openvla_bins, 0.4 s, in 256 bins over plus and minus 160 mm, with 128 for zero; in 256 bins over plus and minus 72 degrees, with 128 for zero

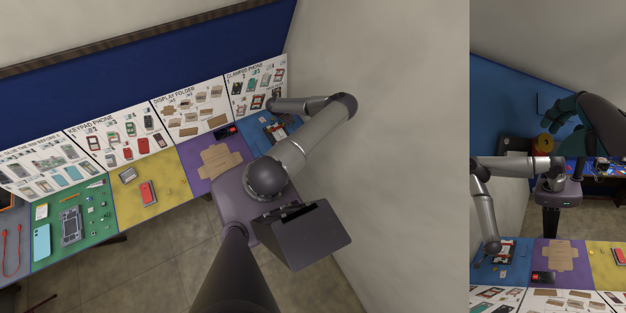R 321 -216 1021, 4 36 93, 100 -3 -3, 40, tips 15 19 124, 23 74 126, 6 74 125, -10 40 64, -22 40 59. Base. Camera 932, 0 -36 -93

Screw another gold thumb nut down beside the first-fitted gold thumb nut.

131 130 128 127 96 45 107 128 128 128 128 128 128 128 128 128 128 128 129 129 127 129 128 128 128
